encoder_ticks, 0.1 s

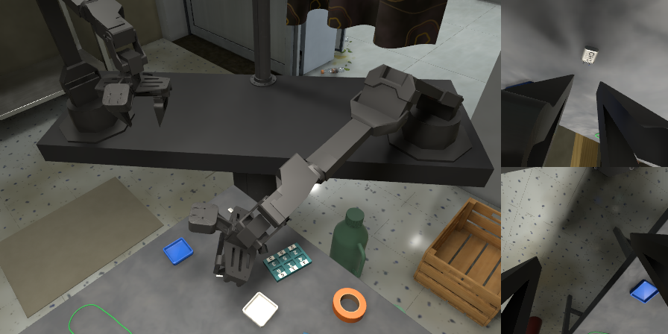R joints 53 -6 109 -1 76 48, 256 -216 189, 1 -1 -100, -9 100 -1, 66. L joints 40 58 44 28 57 -58, 511 -13 37, 4 -55 -84, 100 6 0, 18. Camera 902 136 684, -72 -13 -68, -13 99 -5
2650,1985,3292,2037,2918,2591,66,2503,2704,2554,2369,2695,1388,18

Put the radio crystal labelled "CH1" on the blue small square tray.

2650,1985,3292,2037,2918,2591,66,2503,2715,2555,2369,2691,1387,18
